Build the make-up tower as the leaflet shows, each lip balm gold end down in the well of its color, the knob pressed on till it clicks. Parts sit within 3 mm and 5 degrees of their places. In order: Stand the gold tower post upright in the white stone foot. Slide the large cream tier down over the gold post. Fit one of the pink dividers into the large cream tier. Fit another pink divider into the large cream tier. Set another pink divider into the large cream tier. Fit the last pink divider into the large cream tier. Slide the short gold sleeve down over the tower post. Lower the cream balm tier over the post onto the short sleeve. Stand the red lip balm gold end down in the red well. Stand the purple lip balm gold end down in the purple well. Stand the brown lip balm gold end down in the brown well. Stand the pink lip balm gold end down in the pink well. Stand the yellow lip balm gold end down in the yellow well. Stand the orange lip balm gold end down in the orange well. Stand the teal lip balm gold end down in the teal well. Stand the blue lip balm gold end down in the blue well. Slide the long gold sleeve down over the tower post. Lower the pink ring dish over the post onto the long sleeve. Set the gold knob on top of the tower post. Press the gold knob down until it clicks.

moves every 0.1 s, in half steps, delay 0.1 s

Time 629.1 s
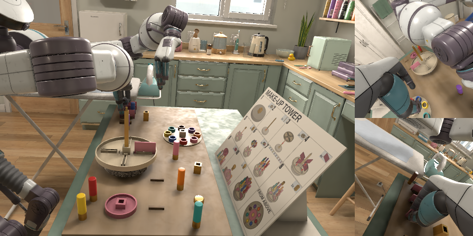C523 R449615531500600507507493600000t521547654i524569656m509554593e447537389 L493572502500600500508500600020t521470653i523414655m509446592e444563613

Rt502511496i502490496
Rt501510497m500500496
R500496500m500500496
R500484500m500500496
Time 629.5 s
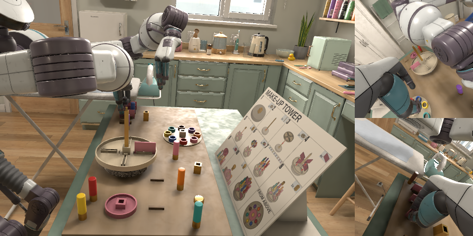C523 R449615531500600507507493600000t522548653i525568655m509554588e447537389 L493572502500600500508500600020t521470653i523414655m509446592e444563613

R500470500m500500496
R500466500
R500470500m500500496
R500482500
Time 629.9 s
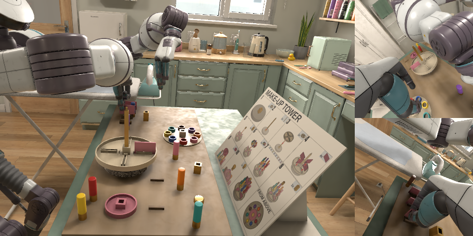C523 R449609531500600507507493600000t522548653i525568655m509554584e446535389 L493572502500600500508500600020t521470653i523414655m509446592e444563613

Rm500500496
hold
Rm500501498
hold
hold
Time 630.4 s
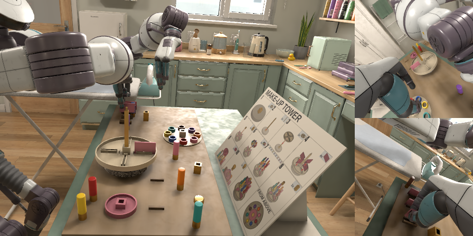C523 R449607531500600507507493600000t522548653i525568655m509555579e446535388 L493572502500600500508500600020t521470653i523414655m509446592e444563613

R500472500e494480502
R500442498500498500500e490472498
R496418492500496498500e486472486
R492408482500494500500e484478476
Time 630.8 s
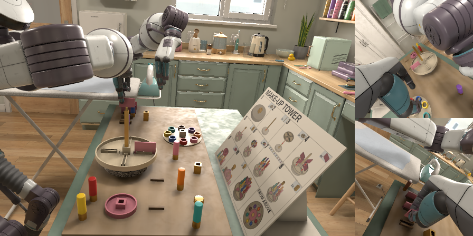C523 R449599531500600507506493600000t522548653i525568655m509555579e445531388 L493572502500600500508500600020t521470653i523414655m509446592e444563613

R488406466500488500500e482486468
R482412452500482502500e480496454
R477422434500478502500
R471432420500472502500
